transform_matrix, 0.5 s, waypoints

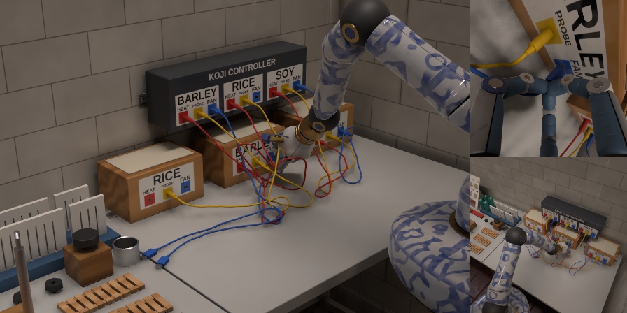R 691 -58 846, 70 -13 -70, 33 -81 48, 0, tips 0 -9 133, 5 3 131, -8 5 133. Base. Camera -500 1107 1548, 70 -60 -38, -65 -76 -1
matrix: 0.628 0.332 0.704 0.691 0.573 -0.809 -0.130 -0.058 0.526 0.485 -0.698 0.846; gripper: 0.000; thumb: 0.000 -0.009 0.133; index: 0.005 0.003 0.131; middle: -0.008 0.005 0.133
base: 0.000 0.000 0.000

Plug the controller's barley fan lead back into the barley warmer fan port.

matrix: 0.596 0.304 0.743 0.705 0.578 -0.805 -0.135 -0.057 0.557 0.510 -0.655 0.846; thumb: 0.000 0.002 0.125; index: -0.006 -0.003 0.122; middle: 0.006 -0.004 0.121
